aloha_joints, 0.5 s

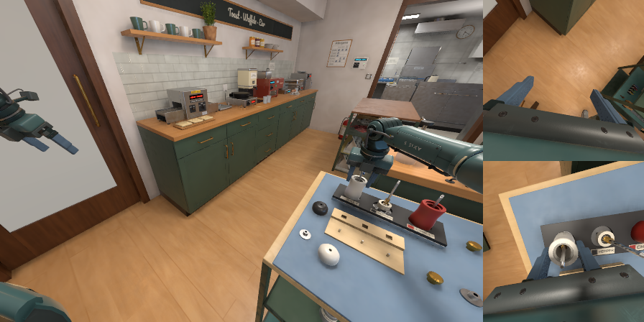R joints 96 24 -102 40 -86 81 41, 667 -298 951, 16 -7 -98, -43 -90 0, 49. L joints 143 72 -140 45 -69 82 -30, 444 695 1084, 39 0 -92, 3 -100 1, 110. Torso joints 360. Base. Camera 117 19 1312, 84 18 -51, 21 -98 0
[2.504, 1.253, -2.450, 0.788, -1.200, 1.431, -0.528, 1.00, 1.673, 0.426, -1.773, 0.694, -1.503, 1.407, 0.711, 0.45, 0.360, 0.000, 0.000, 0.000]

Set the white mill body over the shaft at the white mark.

[2.489, 1.236, -2.439, 0.757, -1.180, 1.446, -0.566, 0.87, 1.675, 0.427, -1.773, 0.696, -1.503, 1.409, 0.712, 0.57, 0.360, 0.000, 0.000, 0.000]
